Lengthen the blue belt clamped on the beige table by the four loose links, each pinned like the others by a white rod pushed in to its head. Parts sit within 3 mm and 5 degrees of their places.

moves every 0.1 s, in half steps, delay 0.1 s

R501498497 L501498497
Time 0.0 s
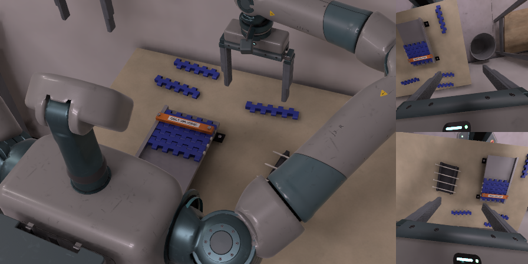C550 R518738478500600500410500544128e580673420 L415729539500600500410500543128e344652492

B496504502
B486512508
B474521515
L486496493 B468526518
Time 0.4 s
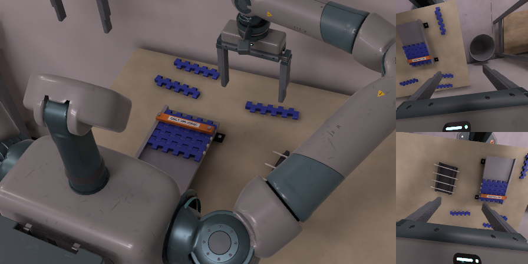C550 R508738477499600499409500541128e573673420 L404730535499600500409499541128e335652487

B471524516
B482516510
hold
hold
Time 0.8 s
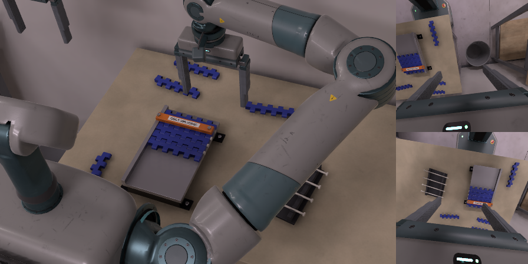C550 R494736474501600500408501539128e562673421 L388729529501600500408501539128e322652480

hold
hold
hold
R485492491
